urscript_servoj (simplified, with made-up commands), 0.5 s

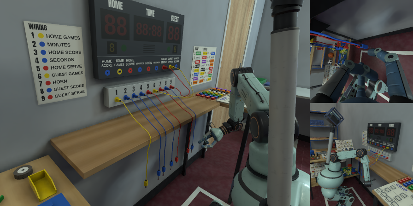R joints 57 59 102 69 73 10, 329 -247 669, 55 67 -51, -32 -40 -86, 39, tips 0 28 102, 24 13 147, -23 13 146. Torso joints 154. Base. Camera -92 719 1262, 62 -72 -32, -74 -67 5
servoj([1.0029, 1.0317, 1.7715, 1.2108, 1.2707, 0.1741])
rq_move(186)
set_thumb([0.000, 0.028, 0.102])
set_index([0.024, 0.013, 0.147])
set_middle([-0.023, 0.013, 0.146])
set_torso([0.154])
set_base([0.000, 0.000, 0.0000])

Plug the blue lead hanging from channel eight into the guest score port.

servoj([0.9816, 1.0591, 1.7658, 1.2393, 1.2519, 0.1528])
set_index([0.023, 0.012, 0.147])
set_middle([-0.024, 0.013, 0.147])
set_base([0.000, 0.000, 0.0001])
